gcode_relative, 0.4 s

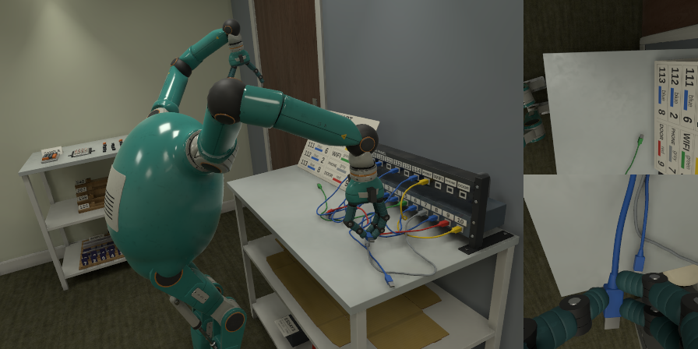R 238 -642 946, 5 -1 -100, 92 -38 5, 5, tips 0 -10 142, 12 12 146, -12 13 146. L 457 206 1234, 17 5 -98, 95 -27 15, 126, tips 0 75 145, 12 -74 147, -12 -74 147. Base. Camera -367 -1173 1413, 49 80 -35, 82 -56 -11

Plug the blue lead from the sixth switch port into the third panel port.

T1 G91 G1 X46.9 Y44.5 Z37.0 A-1.8 B-1.0 C21.8 S0.0
